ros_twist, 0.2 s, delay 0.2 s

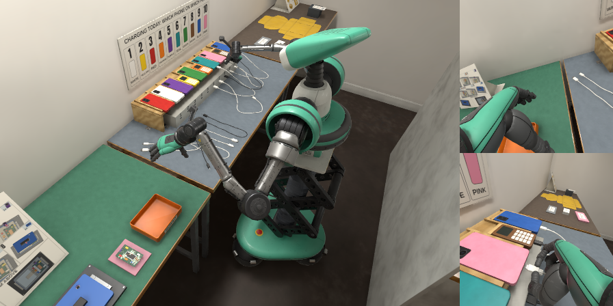R 645 -459 115, 45 -3 -89, -2 -100 2, 2, tips 18 34 106, 20 58 108, 7 45 63, -10 43 56, -22 42 51. L 436 428 203, 7 -16 -98, -91 -42 0, 96, tips 15 12 123, 21 -106 124, 4 -106 125, -13 -107 122, -28 -104 102. Base. Camera -71 1033 1014, 28 -64 -72, -89 -46 6

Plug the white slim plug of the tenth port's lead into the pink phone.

right_twist: {linear: {x: 0.010, y: -0.006, z: -0.007}, angular: {x: 0.00, y: 0.00, z: 0.00}}
right_gripper: {position: 0.000}
right_thumb: {thumb_x: 0.000, thumb_y: 0.000, thumb_z: 0.000}
right_index: {index_x: 0.000, index_y: 0.000, index_z: 0.000}
right_middle: {middle_x: 0.000, middle_y: 0.000, middle_z: 0.000}
right_ring: {ring_x: 0.000, ring_y: 0.000, ring_z: 0.000}
right_little: {little_x: 0.000, little_y: 0.000, little_z: 0.000}
left_twist: {linear: {x: 0.000, y: 0.000, z: 0.000}, angular: {x: 0.00, y: 0.00, z: 0.00}}
left_gripper: {position: 0.096}
left_thumb: {thumb_x: 0.000, thumb_y: 0.000, thumb_z: 0.000}
left_index: {index_x: 0.000, index_y: 0.000, index_z: 0.000}
left_middle: {middle_x: 0.000, middle_y: 0.000, middle_z: 0.000}
left_ring: {ring_x: 0.000, ring_y: 0.000, ring_z: 0.000}
left_little: {little_x: 0.000, little_y: 0.000, little_z: 0.000}
cmd_vel: {linear: {x: 0.000, y: 0.000}, angular: {z: 0.00}}
